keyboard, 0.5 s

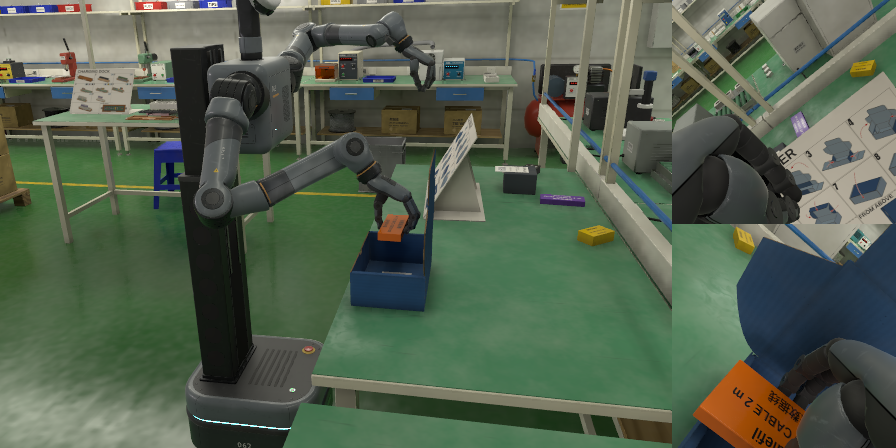R 135 506 1338, 1 100 0, 98 -1 -22, 51, tips 17 11 123, 26 79 125, 6 78 124, -15 78 121. L 277 248 1926, 1 100 0, -98 1 19, 0, tips 16 -42 123, 24 -53 125, 6 -53 125, -13 -51 121. Base. Camera 1413, -1 35 94, 100 2 0

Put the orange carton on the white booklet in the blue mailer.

R> a7 f1 s71 x15
